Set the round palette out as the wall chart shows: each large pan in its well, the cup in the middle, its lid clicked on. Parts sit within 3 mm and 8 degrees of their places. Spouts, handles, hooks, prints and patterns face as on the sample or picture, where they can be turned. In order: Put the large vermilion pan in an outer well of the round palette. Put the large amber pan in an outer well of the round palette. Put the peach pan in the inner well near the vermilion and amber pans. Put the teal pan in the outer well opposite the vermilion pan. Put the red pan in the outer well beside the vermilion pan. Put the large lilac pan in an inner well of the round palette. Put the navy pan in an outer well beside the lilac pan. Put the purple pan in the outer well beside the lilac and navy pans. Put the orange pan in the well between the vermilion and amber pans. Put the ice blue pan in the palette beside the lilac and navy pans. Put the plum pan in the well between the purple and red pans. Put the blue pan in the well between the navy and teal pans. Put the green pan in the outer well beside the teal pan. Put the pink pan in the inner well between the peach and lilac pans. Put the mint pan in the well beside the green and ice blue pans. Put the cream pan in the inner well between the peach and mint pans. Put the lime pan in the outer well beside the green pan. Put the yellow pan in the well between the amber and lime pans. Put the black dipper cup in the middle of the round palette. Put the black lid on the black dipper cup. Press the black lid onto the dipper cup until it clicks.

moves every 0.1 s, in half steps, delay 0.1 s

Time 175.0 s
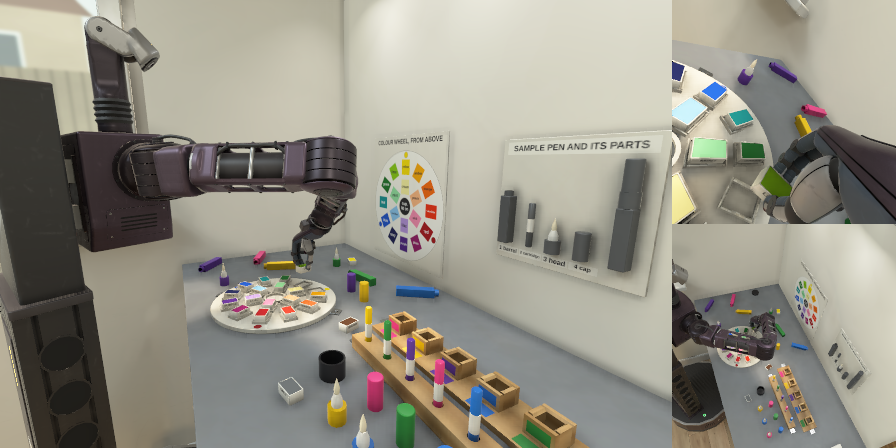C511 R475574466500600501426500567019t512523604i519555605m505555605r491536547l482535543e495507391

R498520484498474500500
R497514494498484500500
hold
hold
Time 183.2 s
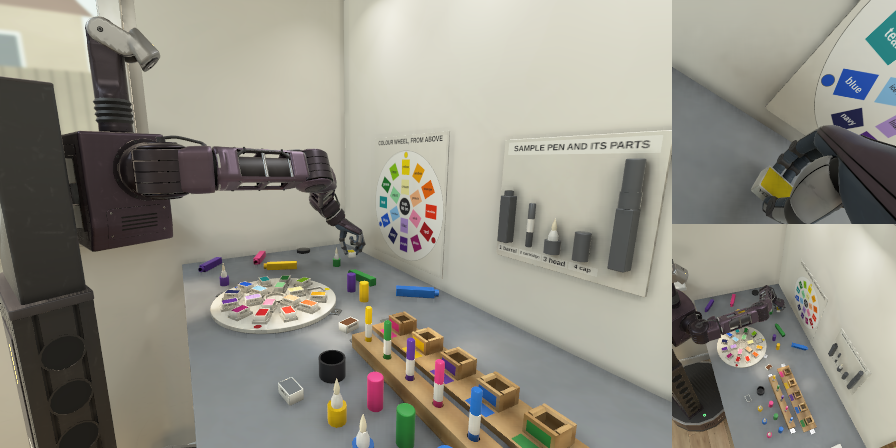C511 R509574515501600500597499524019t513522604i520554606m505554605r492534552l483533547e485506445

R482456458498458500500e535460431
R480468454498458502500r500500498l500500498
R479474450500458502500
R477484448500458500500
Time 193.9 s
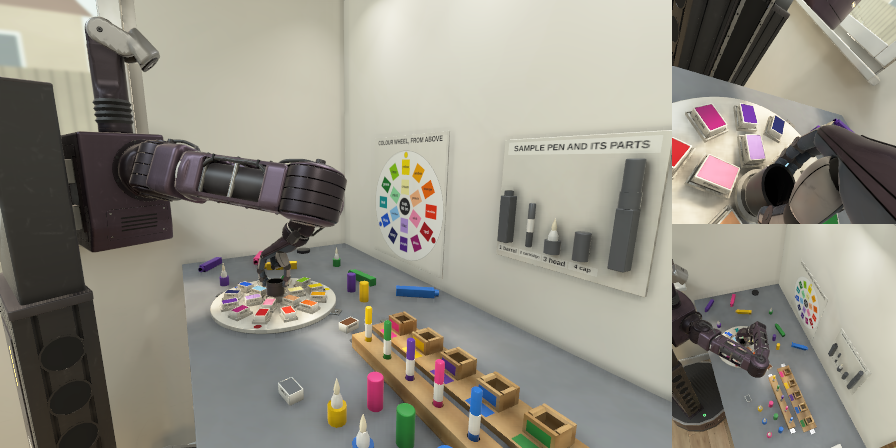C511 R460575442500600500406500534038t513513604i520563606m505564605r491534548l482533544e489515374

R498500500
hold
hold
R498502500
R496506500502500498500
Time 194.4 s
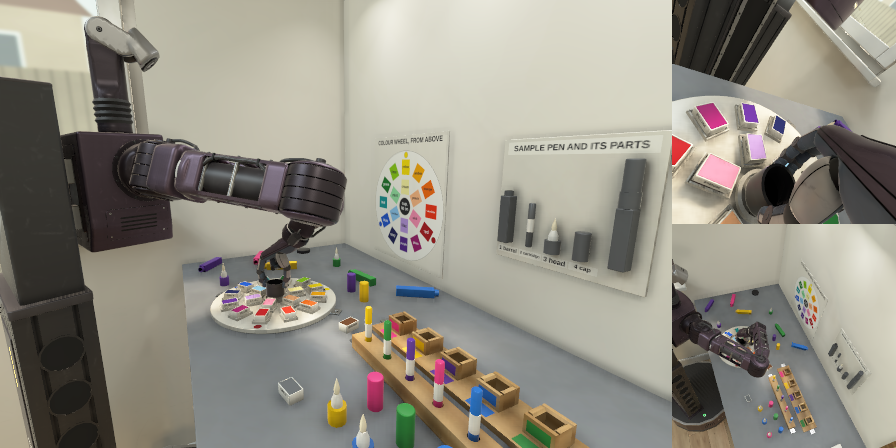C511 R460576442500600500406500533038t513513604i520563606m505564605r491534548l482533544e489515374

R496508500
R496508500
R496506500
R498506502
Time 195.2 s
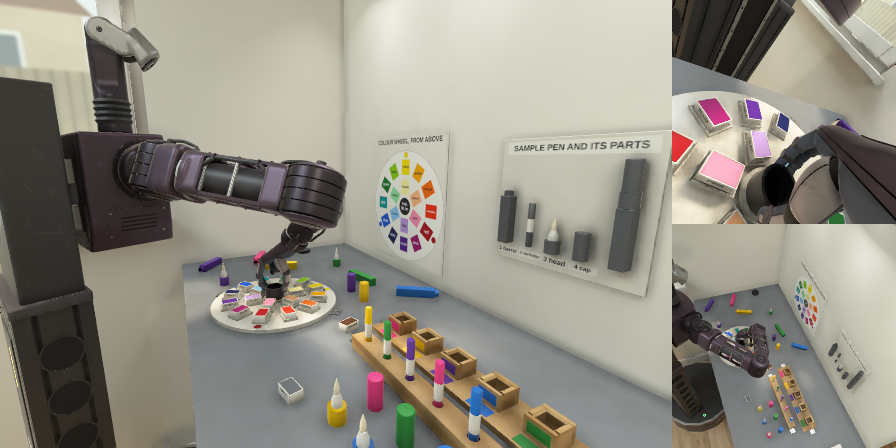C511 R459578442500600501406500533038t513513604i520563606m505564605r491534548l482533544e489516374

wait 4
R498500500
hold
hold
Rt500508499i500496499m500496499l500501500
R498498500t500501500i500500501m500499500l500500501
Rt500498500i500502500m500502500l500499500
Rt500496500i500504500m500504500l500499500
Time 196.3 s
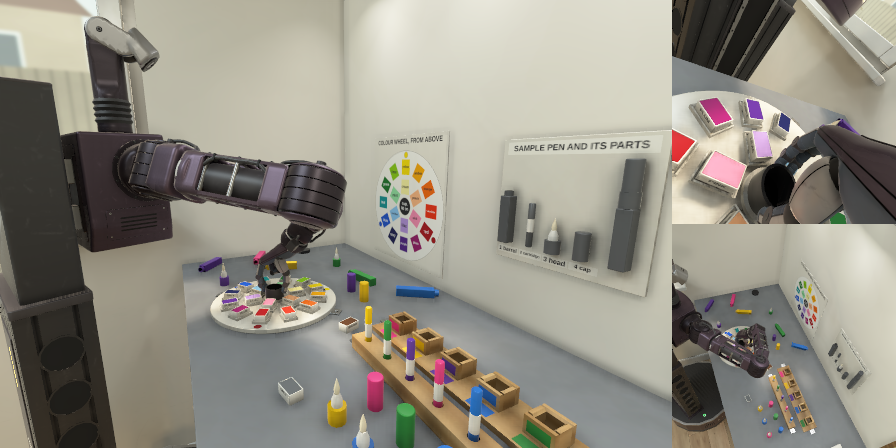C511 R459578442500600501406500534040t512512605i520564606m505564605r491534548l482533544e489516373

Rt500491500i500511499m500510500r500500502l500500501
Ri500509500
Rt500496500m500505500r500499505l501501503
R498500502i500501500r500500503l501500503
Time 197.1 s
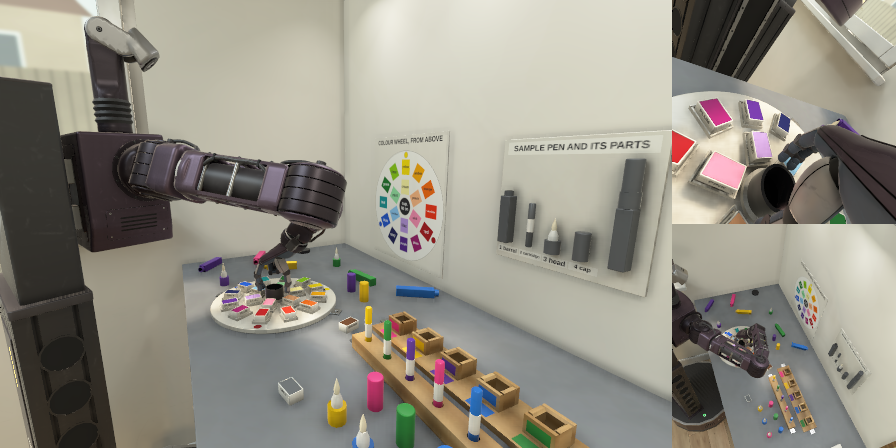C511 R459577442500600501406500533060t512503605i520576606m505576605r492534553l482533548e489515373

R502446544500518500500r500500502l500500502
R502452568500528500500
R502472585500538500500
R503492591500542500500
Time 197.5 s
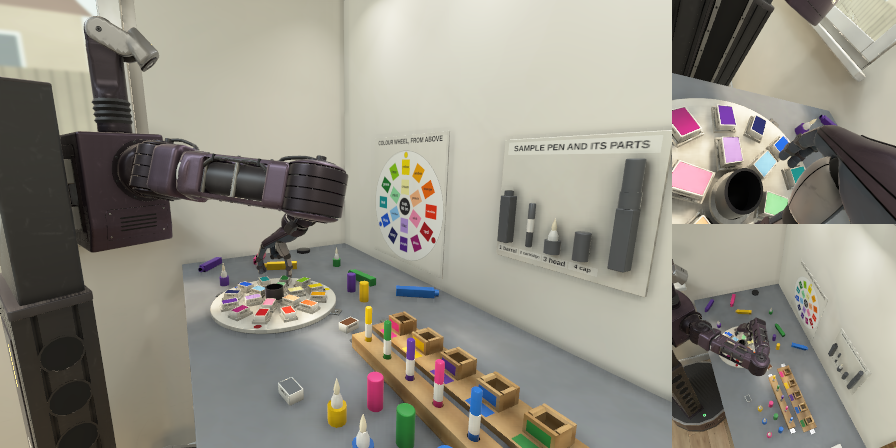C511 R460569449501600502410500543063t512501605i520577606m505577605r492534555l482533550e490514377

R503498593500542500500
R503500595500544500500
R503500593502544500500e512502565
R503500593502544500500
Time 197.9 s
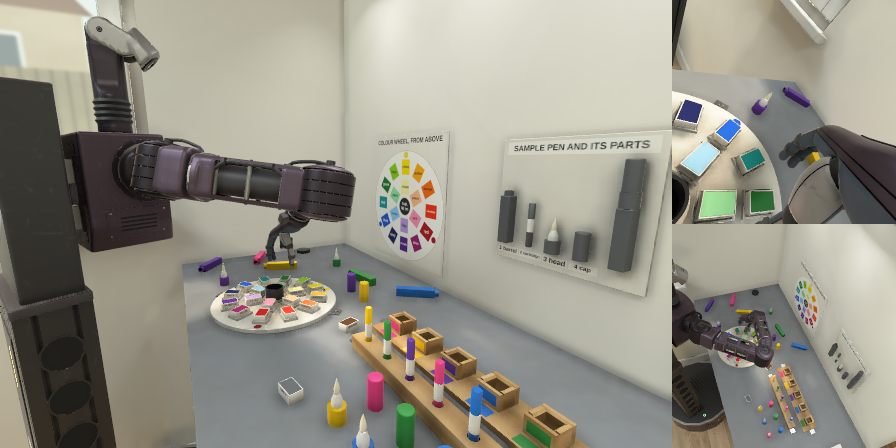C511 R461568469501600501428500569063t512501605i520577606m505577605r492534555l482533550e494517392

R503500593500544500500
R503500593500542500500
R503500593502544498500
R503500593502544498500
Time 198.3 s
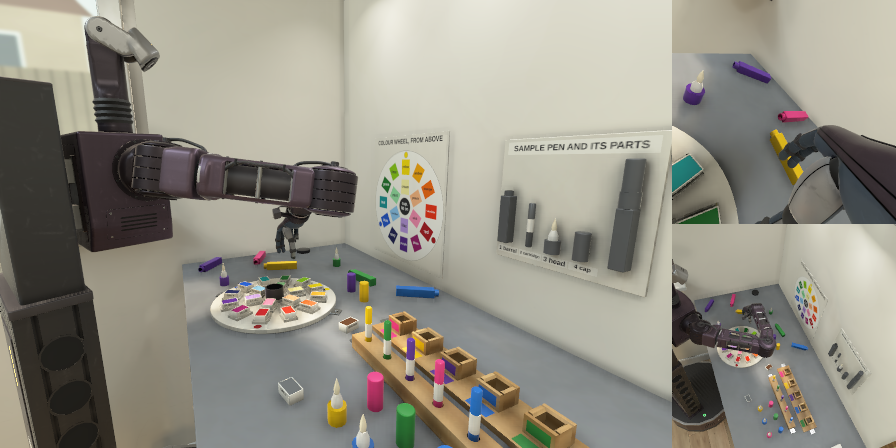C511 R462568487500600500451500587063t512501605i520577606m505577605r492534555l482533550e495518407

R503500593500544498500
R503498595500544500500
R503500593500544498500
R503500593502544498500
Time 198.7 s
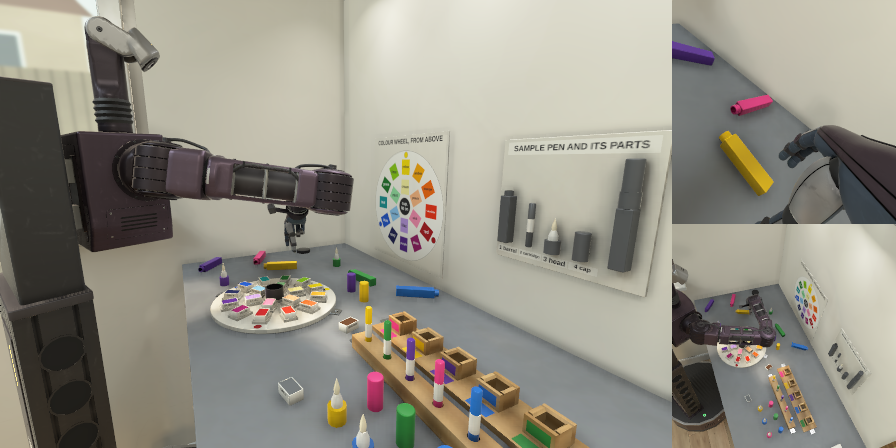C511 R463568503500600500475500597063t512501605i520577606m505577605r492534555l482533550e494519419

R503500593502544498500
R505500591502542500500e468502581
R505500591500544498500
R503500591500544498500
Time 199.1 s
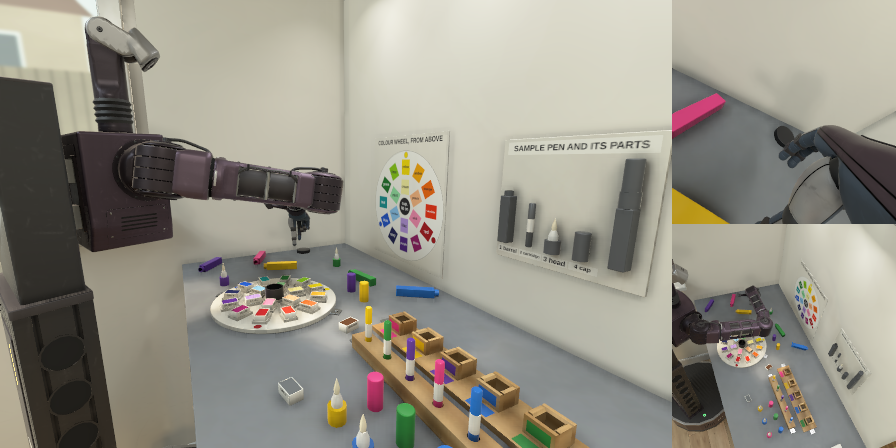C511 R464568523500600500507500600063t512501605i520577606m505577605r492534555l482533550e487520440

R501502591500544498500
R503508591500544498500
R506514589500542498500
R504524587500542498500
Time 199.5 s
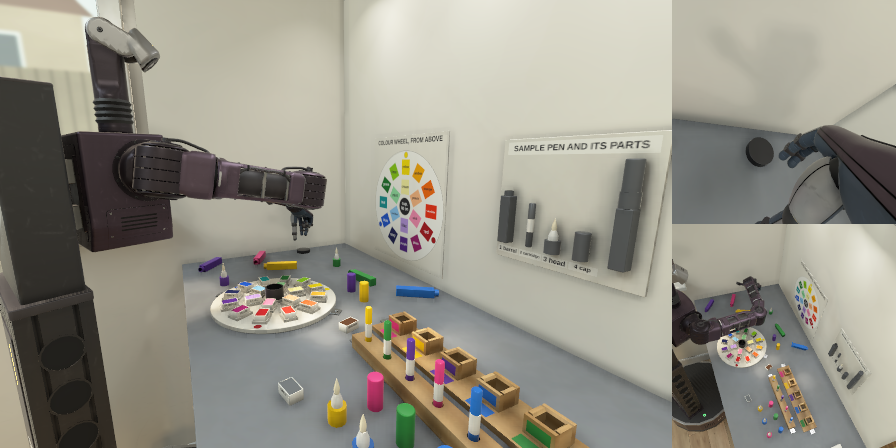C511 R465568539500600500533500594063t512501605i520577606m505577605r492534555l482533550e478521452

R503534579500542498500
R500538560500536498500
R501536536502526498500
R501526514502516498500
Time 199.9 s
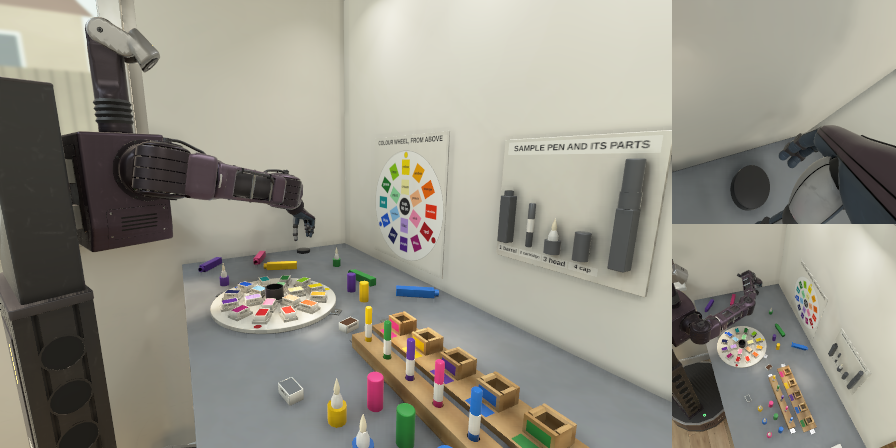C511 R466574555499600499557501582063t512501605i520577606m505577605r492534555l482533550e461523468

hold
hold
R498500500
hold
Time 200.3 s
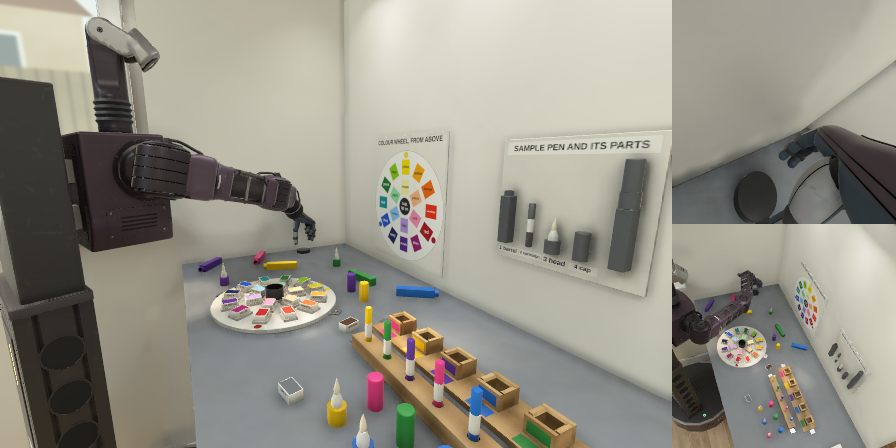C511 R466577557500600500563500578063t512501605i520577606m505577605r492534555l482533550e456524471

hold
R498510500
R498520500
R498530500
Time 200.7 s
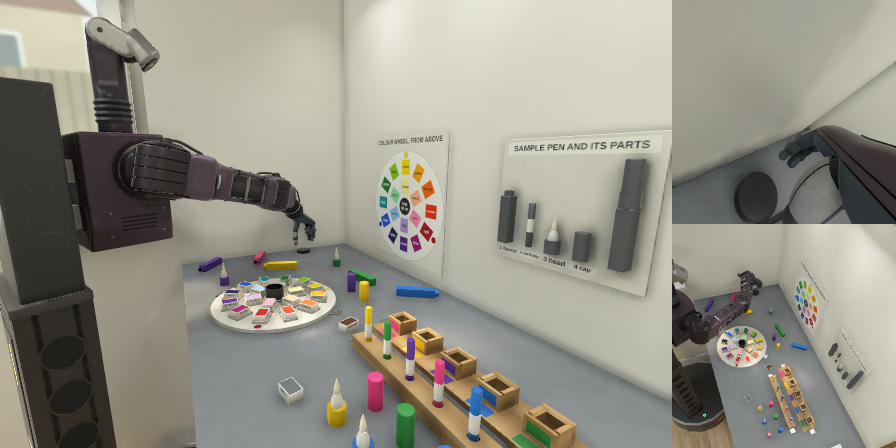C511 R466578557500600500563500578063t512501605i520577606m505577605r492534555l482533550e455525471

R498532500
R498530500
R496522500t500504500i500497500m500495500
R498516500
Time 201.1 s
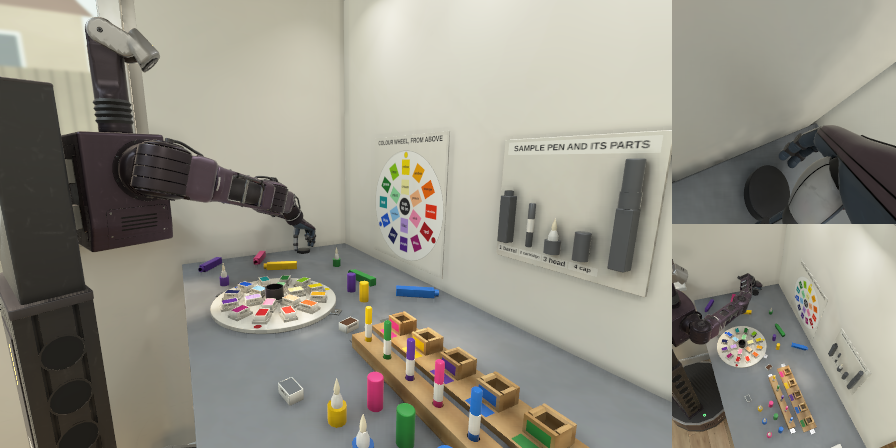C511 R466584557500600500563500578063t512501605i520577606m505577605r492534555l482533550e453528471

R500508500t500504500i500497500m500495500
Rt500504500i500497500m500495500
R498500498t500504500i500497500m500495500
Rt500504500i500496500m500495500
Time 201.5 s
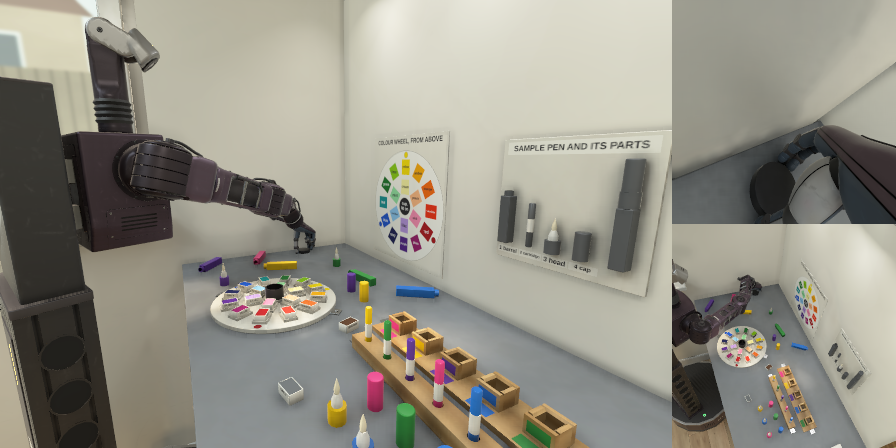C511 R466586557500600500563500578053t512506605i520573606m505571605r492534555l482533550e451529472

Rt500504500i500496500m500495500
Rt500499500i500496500m500499500
Ri500496500
Ri500495500
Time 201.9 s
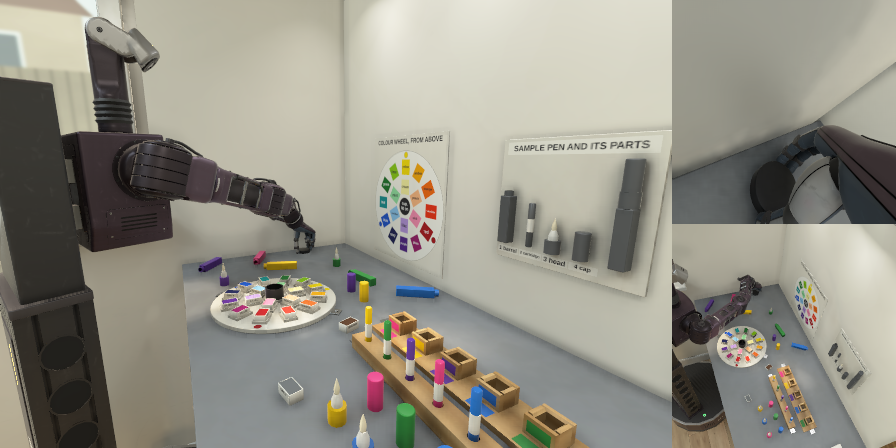C511 R466586557500600500563500578049t512507605i520569606m505568606r492534555l482533550e451529472

R498500498i500495500
Rt500504500i499499500m500498500
Rt501511499i499498499m500495499r500500498l500500499
R498500498498500500500t501517499i499495499m500492499l501500498
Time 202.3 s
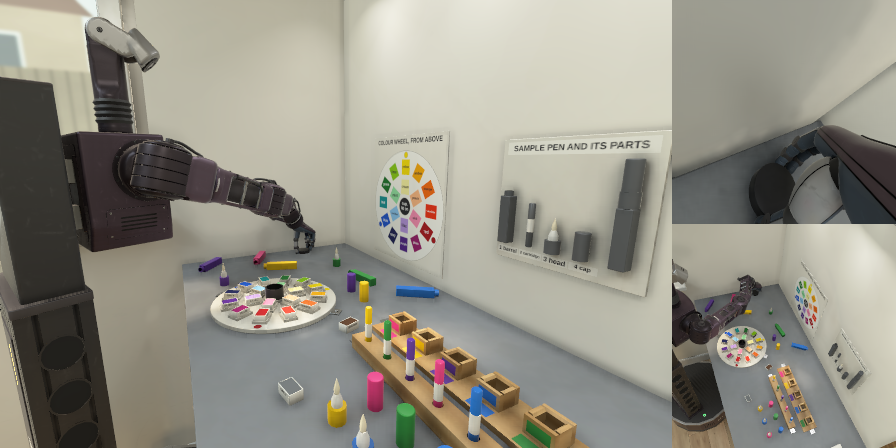C511 R466586557500600500563500578048t512507605i520567606m505568605r492534555l482533550e452529472

Ri499492499r500500497
Rt501516498i499490499m500491498l501501498
R498492498r500500498l501500498
R498478498r500500498l500500498
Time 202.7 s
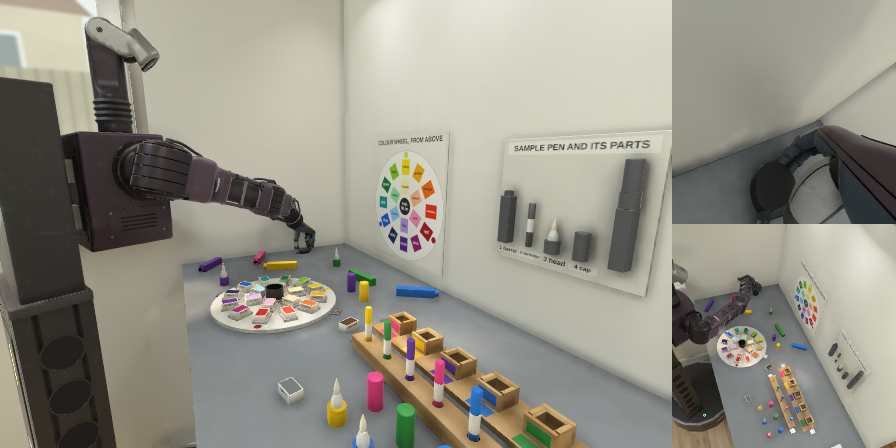C511 R466586557500600500563500578045t513509605i520566605m506567605r492534552l482533547e452529472

R498458484502494500500i500491499r500500498l500500498e552478479
R496444457500486500500
R497444429500476500500r500500498l500501498
R496452413500466500500
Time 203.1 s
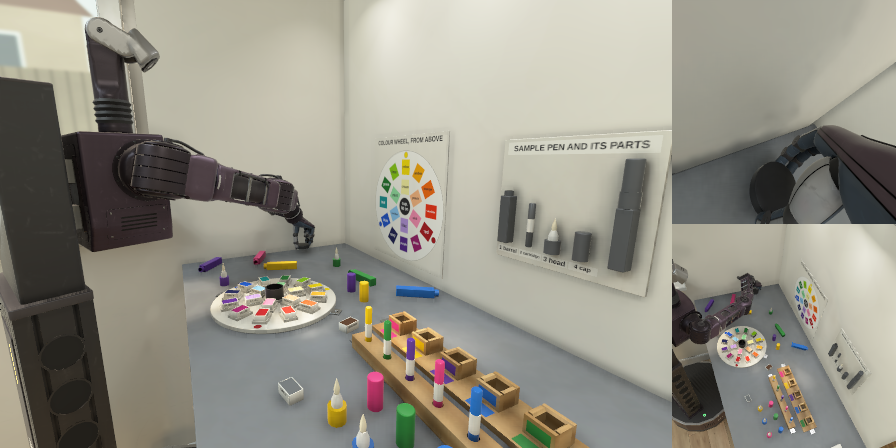C511 R465578552500600500558500581045t513509604i521566605m506566605r492534550l482533545e466524464

R495466407500462500500
R493476403498458502500r500501498l500501499
R491486401498458502500
R493492401500458502500e561490405
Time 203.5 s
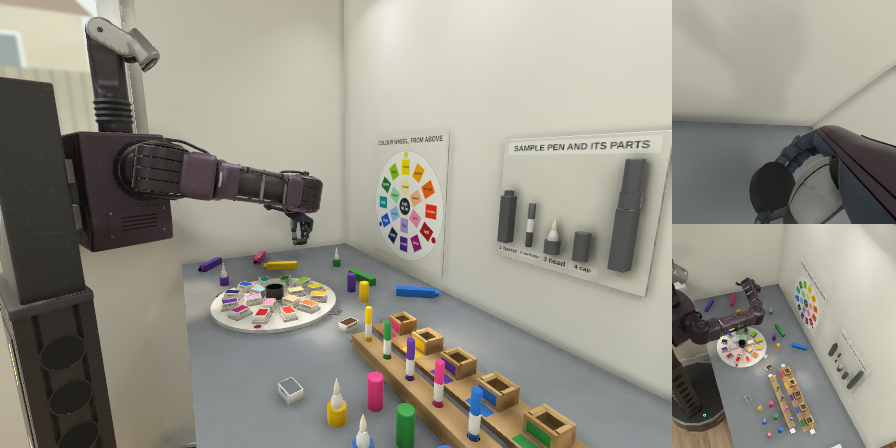C511 R465572534501600500535500594045t513509604i521566605m506566605r492534548l482534544e482523446

R491496401500458500500
R493498401498458500500
R491498401498458500500r500501499l500500499
R491500401498458502500
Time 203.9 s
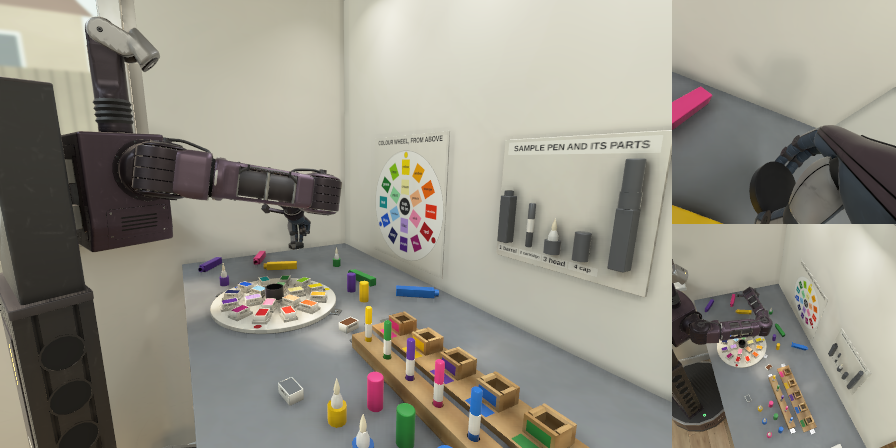C511 R464571515501600500508499600045t513509604i521566605m506566605r492534548l482535543e491521428

R491500401500458502500
R493500401500458502500
R493500401498458500500
R493500401498458500500
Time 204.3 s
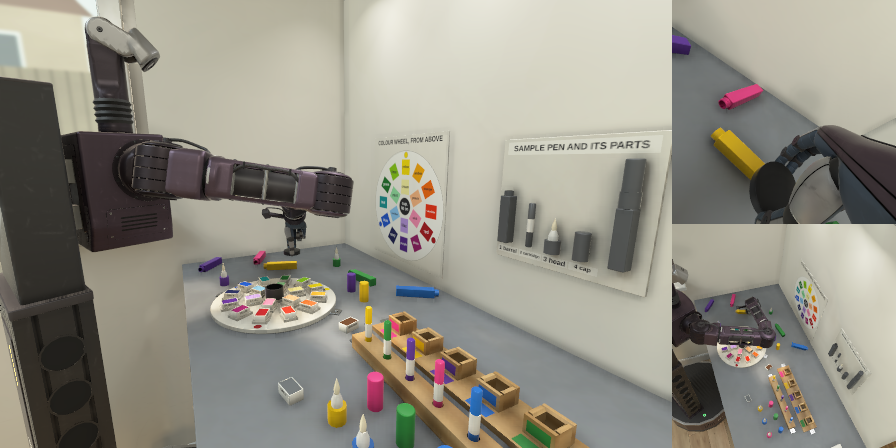C511 R463571498500600501484499599045t513509604i521566605m506566605r492535547l482535542e494520414

R493500401500460502500
R493500401500458502500e497480409
R493498401498458500500e492480411
R493498403498458500500e488480418
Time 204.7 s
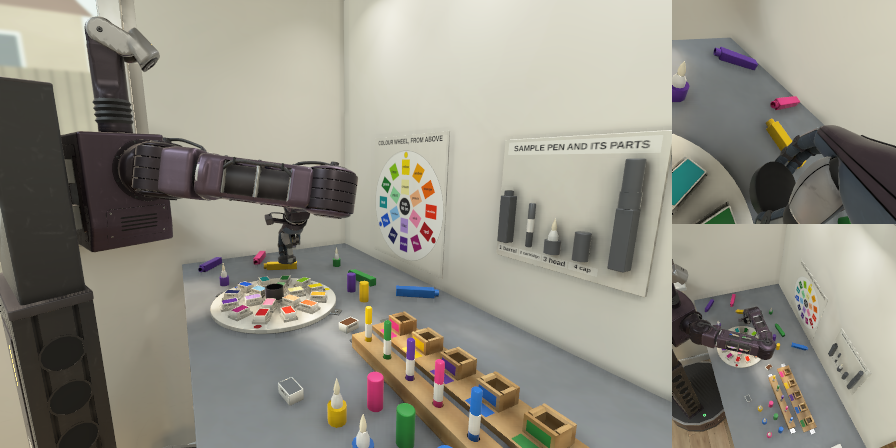C511 R462571478500600501458499591045t513509604i521566605m506566605r492535547l482535542e495516396

R493500403498460500500
R493500403500458502500
R493500405500460502500
R495500409500460500500
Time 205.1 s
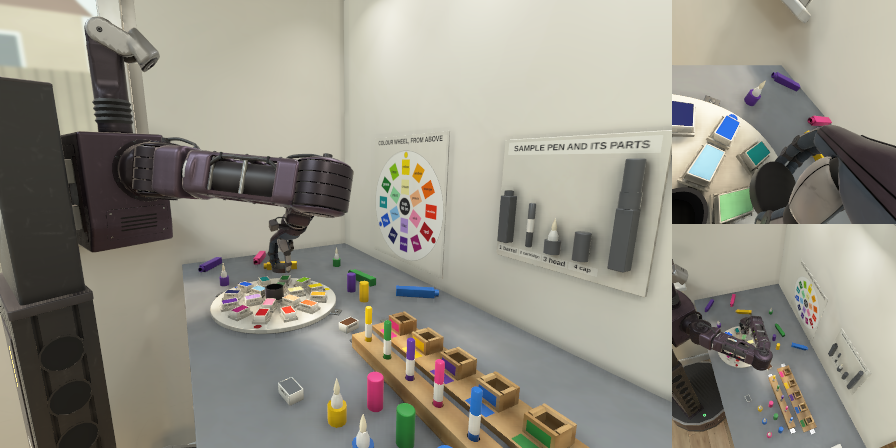C511 R461571459500600500435500576045t513509604i521566605m506566605r492535547l482535542e492513380

R495500421498466500500
R495500445500476500500
R497502470500486500500
R499502488
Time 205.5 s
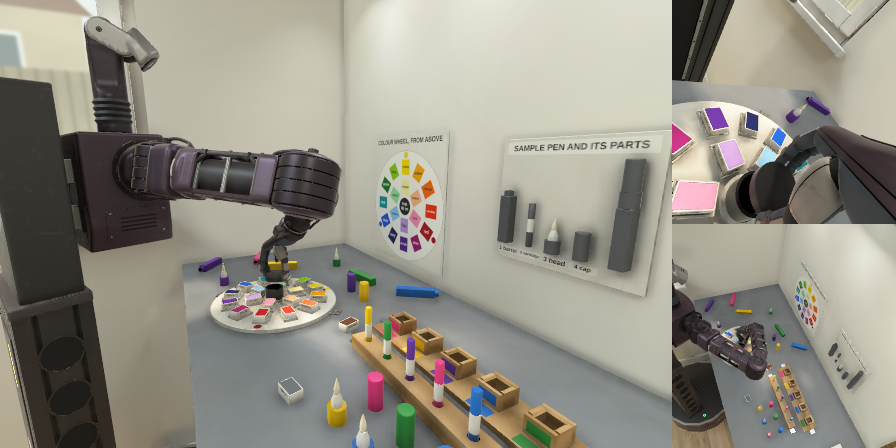C511 R460571443500600501419500558045t513509604i521566605m506566605r492535547l482535542e486511367

R500502498498498500500
R500500500
hold
R498500502498500502500
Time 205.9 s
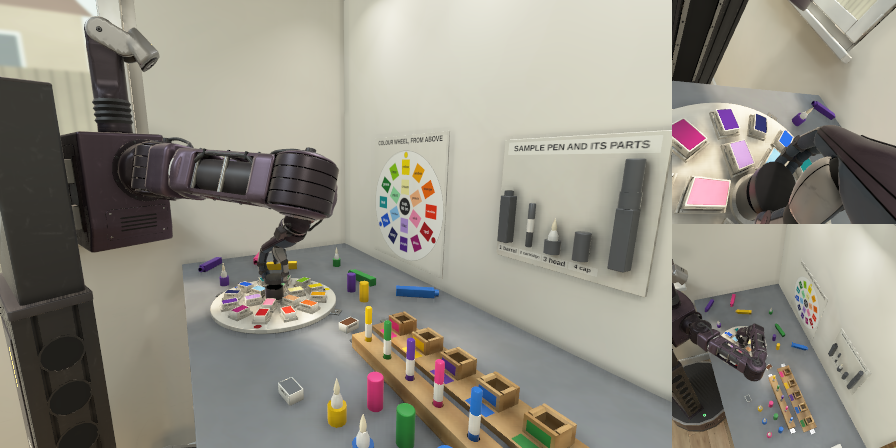C511 R460571442500600500418500557045t513509604i521566605m506566605r492535547l482535542e486511367

R499508508488500503500
R501514514480500504500
R503516514477500506500
R501512510483500506500
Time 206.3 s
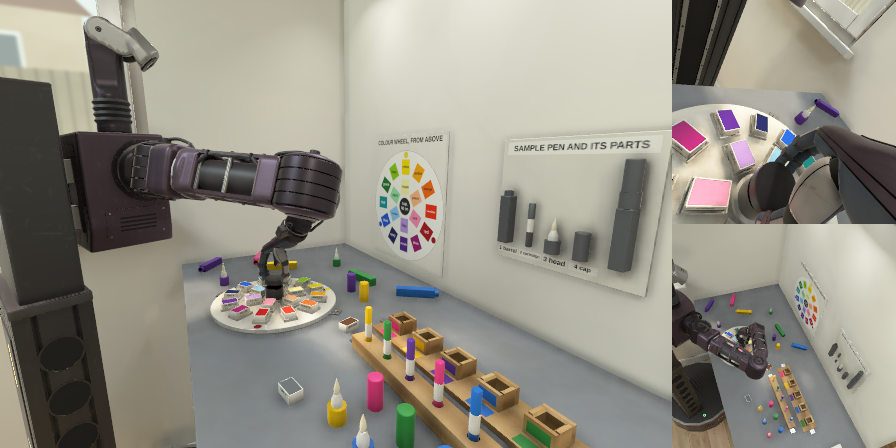C511 R460573443498600491418503557045t513509604i521566605m506566605r492535547l482535542e489513374

R500508504489500505500
R496506498
R494504495500500500500
R493500493504500498500
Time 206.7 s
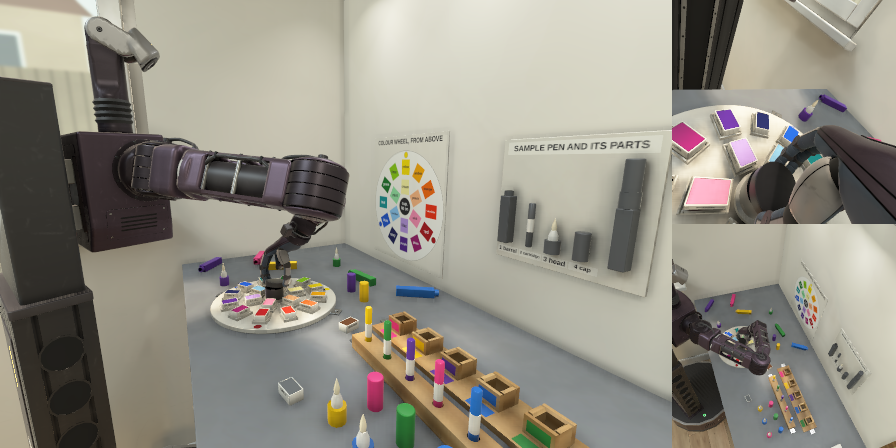C511 R460575443495599485418504556045t513509604i521566605m506566605r492535547l482535542e490514376

R493500493509500495500
R495502493515500489500
R494504495517500488500
R496502498515500489500
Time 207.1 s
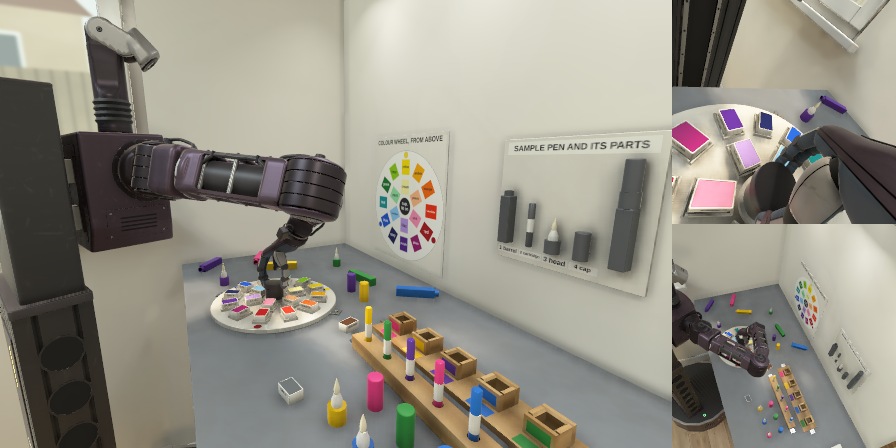C511 R459575442499600492418504557045t513509604i521566605m506566605r492535547l482535542e488513371

R498504500509500493500
R500504502
R500504504500500500500
R500504504
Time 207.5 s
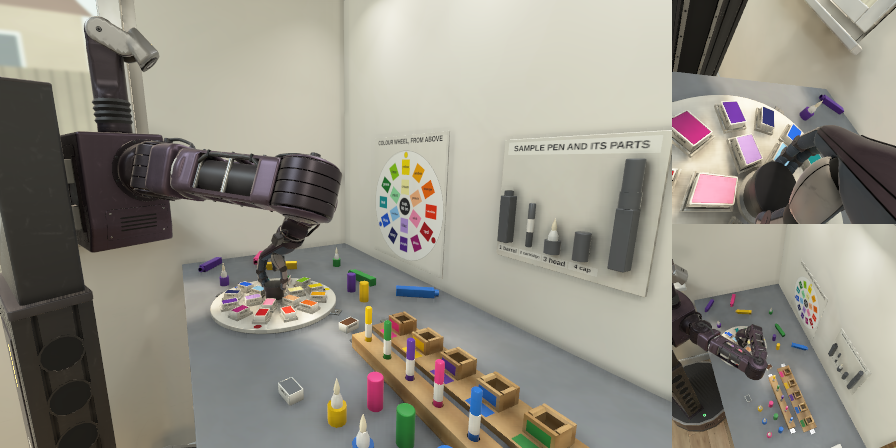C511 R459576442504600497418504557045t513509604i521566605m506566605r492535547l482535542e487513370

hold
hold
R498500500
hold
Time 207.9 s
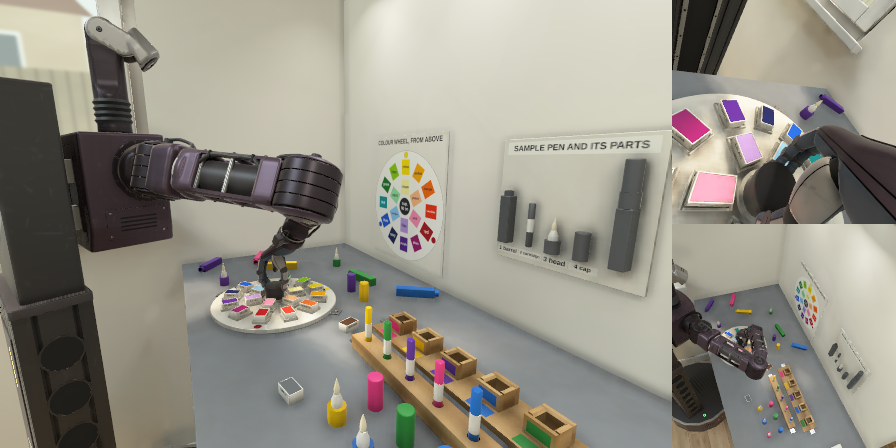C511 R459577442503600497418504557045t513508604i521566605m506566605r492535547l482535542e488513370

hold
Rt501508500i499496500m500496500
Rt500501500i500500501m500499500
Rt500498500i500502500m500502500
Rt500496500i500504500m500504500
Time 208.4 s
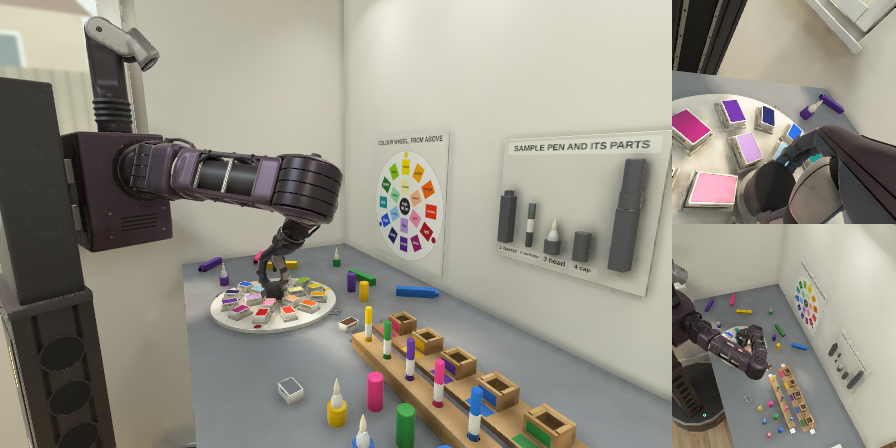C511 R459577442503600497418504557046t513508605i520566606m506566605r492535547l482535542e487513370

Ri500504499m500504500
Ri500504500m500504500
Rt500501500i500503500r500499503l500500502
Rl501498503
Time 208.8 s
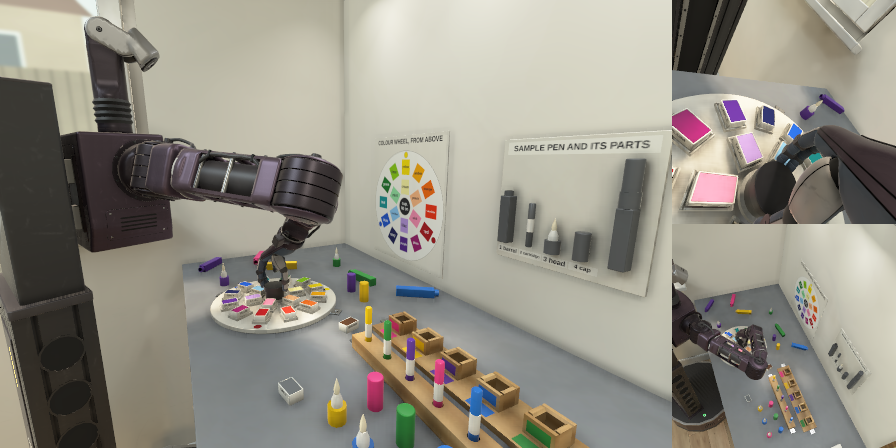C511 R459577442503600497418504557054t513504605i521571605m506571605r492535547l482535542e487513370

R498496502t500502500r500499506l501498505
R498490502l500499503
R500484500502500502500l500500502
R500480498506500505500i499500500r500500502l500500501
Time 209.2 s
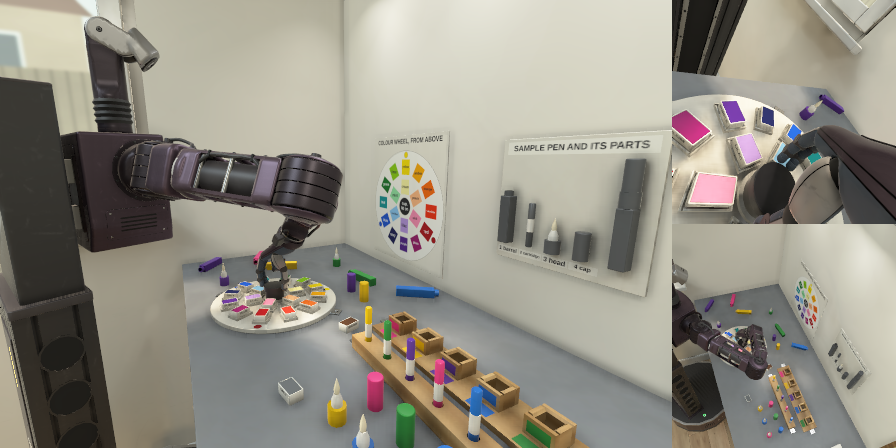C511 R459576442503600497418504557054t513506605i521572606m506572605r492534553l482533547e487513369

R500482498506500505500l500500501
Rr500500502l500500501
Rl500500501
Rl500500501
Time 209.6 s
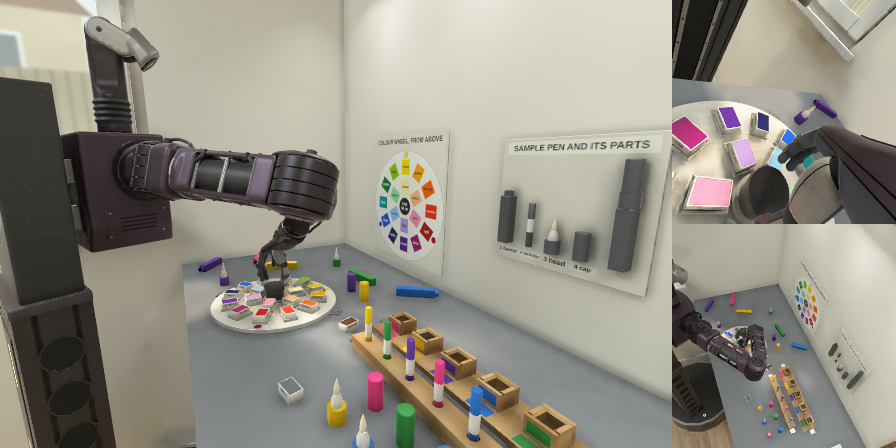C511 R459573442501600500418500557054t513506605i520573606m506572605r492534554l482533548e486512368

Rt500512500i500490500m499488500l501500502
hold
Rt500511500i500490500m500489500
Rt500503500i500494500
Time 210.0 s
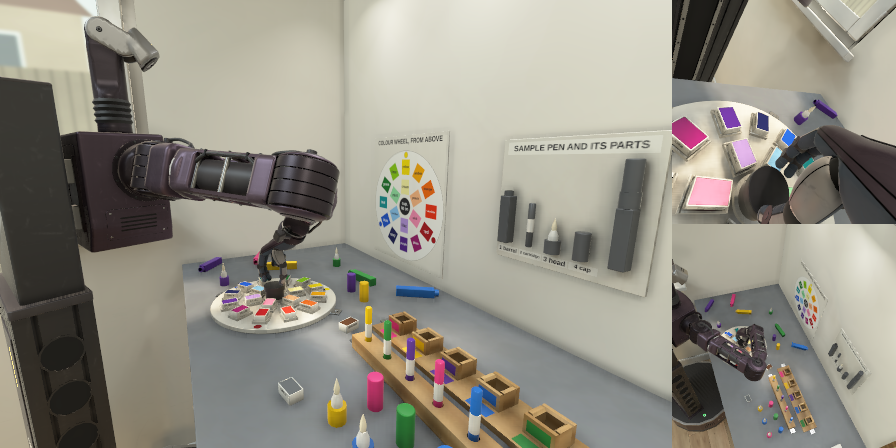C511 R459573442501600500418500557035t513516605i520564606m505562605r492534555l482533550e486512368

Rt500503500
Rt500503499i500497499m500498499l500500499
R500502502t500502500i500499500m499500500l499500500
R500504502l499500500
R498506500m500501500l500500501
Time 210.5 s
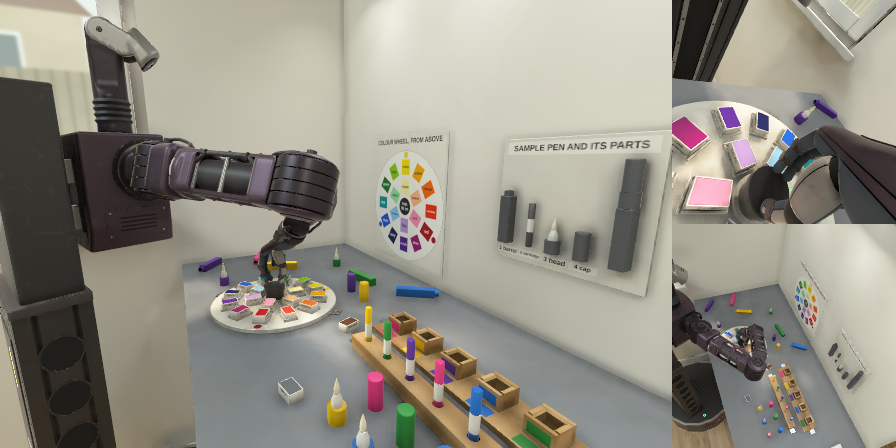C511 R460573442500600500418500557026t513520604i520559605m505558605r492534555l482533550e486512368

R498506500l501500500
R498506500
hold
Ri501500500
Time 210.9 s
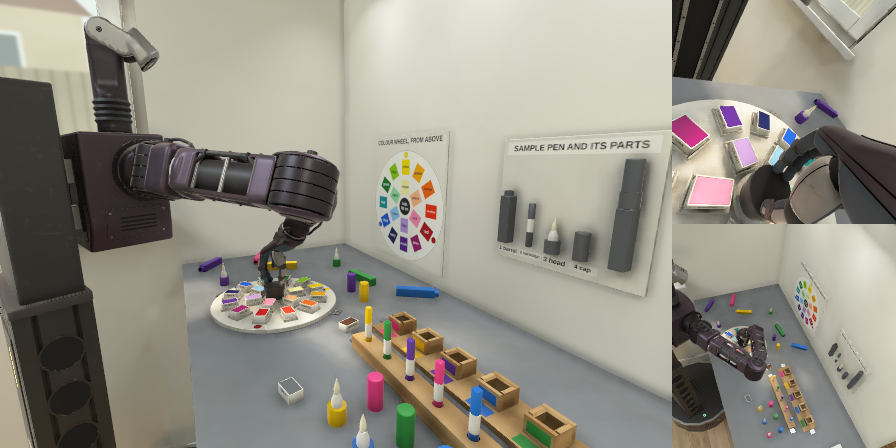C511 R459574442500600500418500557027t513519605i519558606m505559605r492534555l482533550e486512368

hold
hold
R500510500i500501499
R500514500
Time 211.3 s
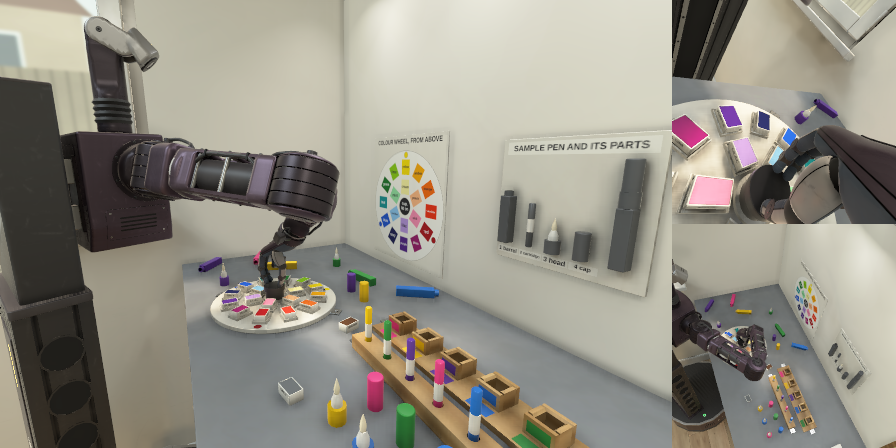C511 R459574442500600500418500557027t513519605i520559605m505559605r492534555l482533550e486512368

R500516500
R500520500m500500501
R500520500t500503500i500503501m500501501
R500522500t501507499i500500501m500499500r500500499l500500499
